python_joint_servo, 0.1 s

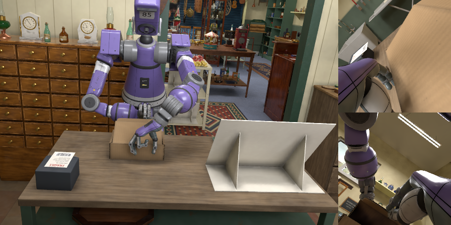R joints 49 22 -93 106 -93 -92 95, 404 21 110, 99 1 -17, 17 0 99, 0, tips 15 42 124, 24 51 125, 6 50 125, -10 41 61. L joints 93 12 -66 43 -88 64 113, 639 18 53, 12 1 -99, -9 100 0, 60, tips 15 -9 124, 23 -84 125, 7 -84 125, -10 -40 66. Torso joints 447. Base. Camera 1776 22 630, -94 7 -33, 5 100 7
right.servo_j([0.852, 0.377, -1.618, 1.854, -1.631, -1.609, 1.666])
right.gripper.move(0.000)
right.move_thumb(0.015, 0.042, 0.124)
right.move_index(0.024, 0.051, 0.125)
right.move_middle(0.006, 0.050, 0.125)
right.move_ring(-0.010, 0.041, 0.061)
left.servo_j([1.630, 0.208, -1.147, 0.756, -1.531, 1.123, 1.971])
left.gripper.move(0.060)
left.move_thumb(0.015, -0.009, 0.124)
left.move_index(0.023, -0.084, 0.125)
left.move_middle(0.007, -0.084, 0.125)
left.move_ring(-0.010, -0.040, 0.066)
torso.move(0.447)
base.move(0.000, 0.000, 0.000)

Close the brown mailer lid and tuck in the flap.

right.servo_j([0.865, 0.376, -1.603, 1.843, -1.613, -1.592, 1.677])
right.move_thumb(0.015, 0.045, 0.123)
right.move_index(0.024, 0.049, 0.125)
right.move_middle(0.006, 0.048, 0.124)
left.servo_j([1.630, 0.208, -1.147, 0.755, -1.531, 1.123, 1.970])
left.move_ring(-0.010, -0.040, 0.067)
